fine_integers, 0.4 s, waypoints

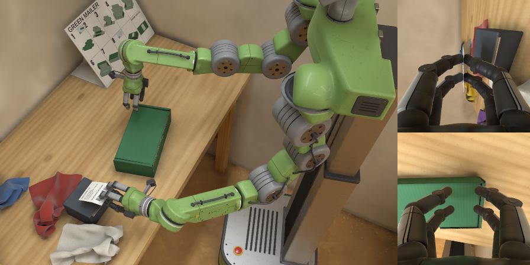R 636 -79 960, 8 0 -100, 0 -100 0, 35, tips 19 -25 147, 18 26 147, -18 25 147, -18 -25 147. L 604 328 982, 91 -27 -31, -30 9 -95, 0, tips 18 5 145, 18 -7 146, -18 -6 146, -18 6 146. Base. Camera 232 900 2113, 10 -61 -79, -98 -19 2
63557,-7864,95961,-31387,-35,-1187,3527,1883,-2545,14684,1842,2583,14716,-1842,2509,14704,-1842,-2525,14694,60376,32792,98213,-12555,16761,-12133,0,1822,463,14548,1842,-677,14578,-1842,-578,14630,-1842,550,14581,0,0,0

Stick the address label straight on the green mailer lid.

63548,-7881,95968,-31389,-34,-1191,3549,1884,-2547,14681,1842,2529,14728,-1842,2516,14699,-1842,-2531,14689,62709,17900,98945,-13443,15769,-11338,0,1822,-455,14081,1842,707,13857,-1842,1013,13798,-1842,-881,13855,-3,4,1
